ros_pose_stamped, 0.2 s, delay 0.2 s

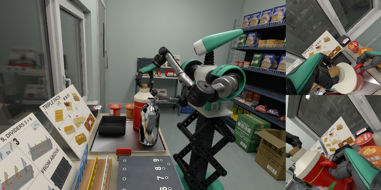R 466 -46 160, 12 98 -13, 99 -12 0, 5, tips 15 37 124, 21 56 125, 4 58 125, -12 57 122, -28 60 110. L 475 41 304, 0 0 -100, -97 25 0, 33, tips 15 -25 124, 22 -72 125, 3 -75 125, -12 -68 122, -27 -69 110. Base. Camera 702 979 519, -22 -93 -28, -98 21 6
right_pose: {position: {x: 0.4664, y: -0.0463, z: 0.1597}, orientation: {x: -0.562, y: -0.499, z: -0.495, w: 0.437}}
right_gripper: {position: 0.0052}
right_thumb: {thumb_x: 0.0152, thumb_y: 0.0367, thumb_z: 0.1239}
right_index: {index_x: 0.0209, index_y: 0.0558, index_z: 0.1252}
right_middle: {middle_x: 0.0041, middle_y: 0.0580, middle_z: 0.1248}
right_ring: {ring_x: -0.0124, ring_y: 0.0574, ring_z: 0.1219}
right_little: {little_x: -0.0282, little_y: 0.0600, little_z: 0.1096}
left_pose: {position: {x: 0.4752, y: 0.0409, z: 0.3042}, orientation: {x: -0.613, y: 0.790, z: -0.001, w: 0.001}}
left_gripper: {position: 0.0328}
left_thumb: {thumb_x: 0.0154, thumb_y: -0.0254, thumb_z: 0.1237}
left_index: {index_x: 0.0217, index_y: -0.0718, index_z: 0.1252}
left_middle: {middle_x: 0.0031, middle_y: -0.0746, middle_z: 0.1253}
left_ring: {ring_x: -0.0123, ring_y: -0.0676, ring_z: 0.1217}
left_little: {little_x: -0.0274, little_y: -0.0693, little_z: 0.1096}
base: {forward: 0.0000, left: 0.0000, turn_left: 0.000}

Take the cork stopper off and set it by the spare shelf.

right_pose: {position: {x: 0.4661, y: -0.0463, z: 0.1597}, orientation: {x: -0.562, y: -0.498, z: -0.495, w: 0.437}}
right_gripper: {position: 0.0001}
right_thumb: {thumb_x: 0.0176, thumb_y: 0.0591, thumb_z: 0.1148}
right_index: {index_x: 0.0197, index_y: 0.0428, index_z: 0.1200}
right_middle: {middle_x: 0.0041, middle_y: 0.0513, middle_z: 0.1223}
right_ring: {ring_x: -0.0124, ring_y: 0.0509, ring_z: 0.1214}
right_little: {little_x: -0.0272, little_y: 0.0575, little_z: 0.1086}
left_pose: {position: {x: 0.4748, y: 0.0409, z: 0.3125}, orientation: {x: -0.611, y: 0.792, z: -0.001, w: 0.001}}
left_gripper: {position: 0.0184}
left_thumb: {thumb_x: 0.0159, thumb_y: -0.0387, thumb_z: 0.1204}
left_index: {index_x: 0.0209, index_y: -0.0623, index_z: 0.1232}
left_middle: {middle_x: 0.0043, middle_y: -0.0659, middle_z: 0.1233}
left_ring: {ring_x: -0.0124, ring_y: -0.0673, ring_z: 0.1217}
left_little: {little_x: -0.0274, little_y: -0.0690, little_z: 0.1096}
base: {forward: 0.0000, left: -0.0001, turn_left: 0.000}
